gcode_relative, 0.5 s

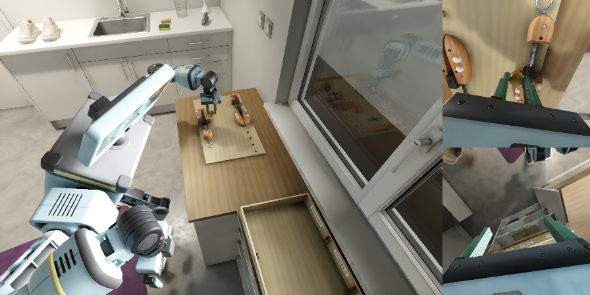R 362 -353 295, 0 0 -100, 0 100 0, 110. L 426 487 120, 0 1 -100, -99 -13 0, 28. Base. Camera 544 -526 945, -5 67 -74, 100 4 -2

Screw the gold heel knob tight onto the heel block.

T2 G91 G1 X-21.7 Y-87.2 Z-10.8 A0.0 B-0.4 C16.2 S15.5
